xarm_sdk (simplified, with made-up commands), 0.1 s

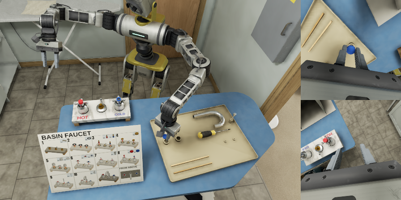R 498 -319 297, 47 12 -88, 25 -97 0, 50. L 570 339 144, 1 0 -100, -35 -94 -1, 23. Base. Camera 1108 427 1040, -61 -20 -76, -36 93 5
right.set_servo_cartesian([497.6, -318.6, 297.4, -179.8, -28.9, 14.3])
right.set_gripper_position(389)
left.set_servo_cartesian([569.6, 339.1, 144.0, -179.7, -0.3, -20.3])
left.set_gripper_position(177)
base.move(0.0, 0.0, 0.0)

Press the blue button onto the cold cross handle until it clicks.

right.set_servo_cartesian([497.7, -318.4, 297.5, -179.8, -28.9, 14.4])
left.set_servo_cartesian([551.1, 298.6, 167.7, -180.1, 0.0, -19.3])
left.set_gripper_position(118)
